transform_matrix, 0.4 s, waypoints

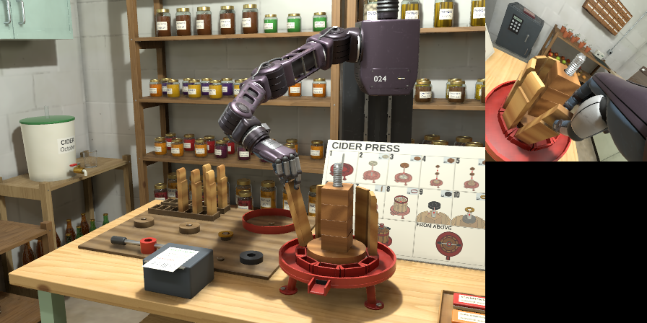R 600 -306 220, 7 28 -96, 62 74 26, 2, tips 12 28 104, 14 48 105, 5 38 53, -9 36 47, -19 35 42. Base. Camera 1730 -333 526, -97 -7 -22, -7 100 -2
matrix: -0.780 0.623 0.065 0.600 0.613 0.739 0.279 -0.306 0.126 0.258 -0.958 0.220; gripper: 0.002; thumb: 0.012 0.028 0.104; index: 0.014 0.048 0.105; middle: 0.005 0.038 0.053; ring: -0.009 0.036 0.047; little: -0.019 0.035 0.042
base: 0.000 0.000 0.000

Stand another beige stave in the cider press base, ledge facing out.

matrix: -0.779 0.625 0.052 0.603 0.619 0.752 0.228 -0.298 0.104 0.210 -0.972 0.216; gripper: 0.000; thumb: 0.015 0.039 0.101; index: 0.015 0.037 0.100; middle: 0.005 0.038 0.052; ring: -0.009 0.036 0.046; little: -0.018 0.034 0.043
